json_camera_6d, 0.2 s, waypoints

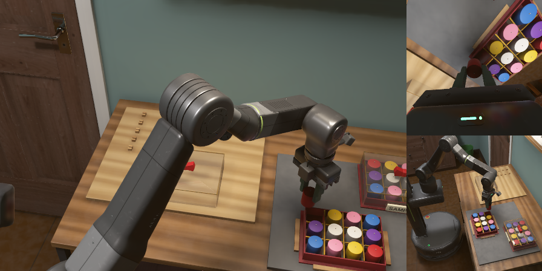R 271 143 1245, -1 73 68, 57 56 -60, 34. Base. Camera 1066, 1 -73 -68
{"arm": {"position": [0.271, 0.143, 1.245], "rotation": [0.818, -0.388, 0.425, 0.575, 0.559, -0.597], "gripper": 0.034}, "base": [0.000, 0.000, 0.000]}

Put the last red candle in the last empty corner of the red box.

{"arm": {"position": [0.288, 0.160, 1.237], "rotation": [0.818, -0.389, 0.423, 0.575, 0.556, -0.600], "gripper": 0.024}, "base": [0.000, 0.000, 0.000]}
